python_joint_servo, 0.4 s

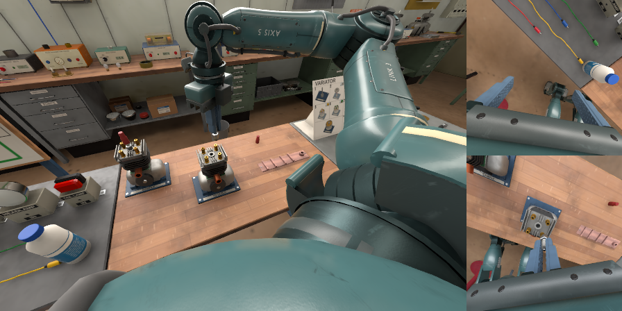R joints 121 57 -105 115 -70 94 -140, 392 -241 254, 0 0 -100, 28 -96 0, 8. L joints 122 76 -103 106 -77 105 -137, 391 391 259, -1 0 -100, 21 -98 0, 110. Torso joints 263. Base. Head -40 45. Camera 92 -52 497, 54 -46 -71, -64 -77 0
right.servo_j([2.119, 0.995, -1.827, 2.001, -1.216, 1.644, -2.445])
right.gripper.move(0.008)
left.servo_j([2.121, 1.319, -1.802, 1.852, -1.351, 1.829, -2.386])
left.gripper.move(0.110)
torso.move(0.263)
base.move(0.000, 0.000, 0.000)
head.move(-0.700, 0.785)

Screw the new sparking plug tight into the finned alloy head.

right.servo_j([2.051, 0.953, -1.824, 2.003, -1.255, 1.586, -2.849])
right.gripper.move(0.005)
left.servo_j([2.122, 1.319, -1.801, 1.852, -1.350, 1.829, -2.386])
